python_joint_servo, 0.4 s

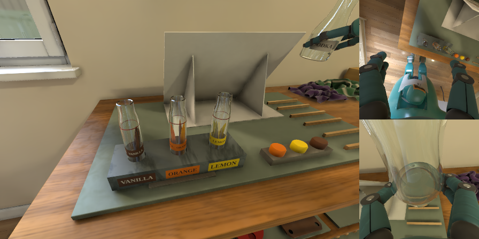R joints 56 118 -88 94 -98 -12 -56, 451 -690 242, 88 -18 -45, -22 -97 -5, 70, tips 0 -47 145, 12 40 146, -12 41 146. L joints 122 32 -67 72 -69 108 -19, 440 -22 428, 1 0 -100, 0 -100 0, 126, tips 0 75 145, 12 -74 147, -12 -74 147. Torso joints 478. Base. Head -27 31. Camera 188 -41 274, 76 -39 -52, -45 -89 0
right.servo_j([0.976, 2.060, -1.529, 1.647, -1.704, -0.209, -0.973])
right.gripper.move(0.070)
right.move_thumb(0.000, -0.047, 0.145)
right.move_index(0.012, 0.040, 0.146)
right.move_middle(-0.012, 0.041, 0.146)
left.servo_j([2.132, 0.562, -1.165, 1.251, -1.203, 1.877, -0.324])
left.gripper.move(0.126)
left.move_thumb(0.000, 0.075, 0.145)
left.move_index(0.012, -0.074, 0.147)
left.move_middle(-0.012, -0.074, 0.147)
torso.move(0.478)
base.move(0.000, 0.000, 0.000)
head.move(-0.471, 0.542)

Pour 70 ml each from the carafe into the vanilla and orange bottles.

right.servo_j([0.917, 2.262, -1.535, 1.824, -1.992, -0.436, -0.759])
right.gripper.move(0.055)
right.move_thumb(0.000, -0.016, 0.140)
right.move_index(0.012, 0.016, 0.142)
right.move_middle(-0.012, 0.016, 0.142)
left.servo_j([2.118, 0.559, -1.170, 1.248, -1.205, 1.870, -0.331])
torso.move(0.480)
